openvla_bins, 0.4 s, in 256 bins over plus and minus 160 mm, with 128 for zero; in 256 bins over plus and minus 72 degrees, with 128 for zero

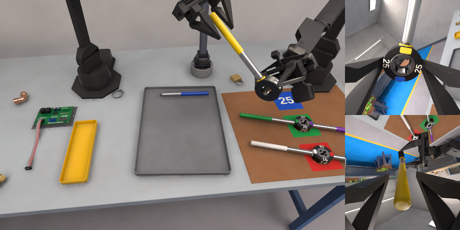R 121 -201 525, 65 76 7, 69 -62 38, 48. L 236 -66 547, -65 55 -52, -52 17 84, 59. Camera 647, -2 -66 -75

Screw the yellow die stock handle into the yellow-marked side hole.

130 126 130 71 61 120 185 128 128 128 128 128 128 191
